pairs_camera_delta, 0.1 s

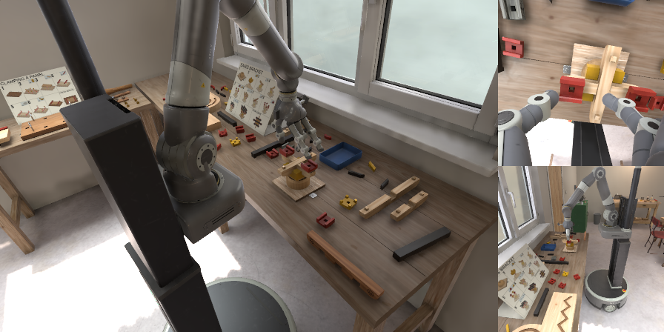R 154 -89 1091, 11 81 57, 61 40 -68, 64, tips 0 -45 175, 30 120 161, 0 43 178, -30 119 162. Base. Camera 754, -11 -81 -58

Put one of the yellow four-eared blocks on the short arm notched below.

position x=+25 y=+2 z=-31 rotation rx=-2.2 ry=-11.0 rz=-7.6 grip=+1 thumb thumb_x=+0 thumb_y=-1 thumb_z=+0 index index_x=+0 index_y=+4 index_z=-3 middle middle_x=+0 middle_y=+0 middle_z=+0 ring ring_x=+0 ring_y=+4 ring_z=-5 | base forward=+0 left=+0 turn_left=+0.0
